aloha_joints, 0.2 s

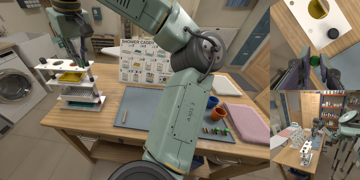R joints 26 120 -53 97 121 -105 30, 562 256 320, 12 21 -97, 85 -53 -1, 15. Torso joints 607. Base. Head 8 42. Camera 238 12 492, 73 10 -68, 14 -99 0
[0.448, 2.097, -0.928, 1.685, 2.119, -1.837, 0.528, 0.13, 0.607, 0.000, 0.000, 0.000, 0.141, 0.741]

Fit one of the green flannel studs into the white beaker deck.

[0.259, 2.116, -0.984, 1.543, 2.046, -1.870, 0.532, 0.08, 0.607, 0.000, 0.000, 0.000, 0.142, 0.741]
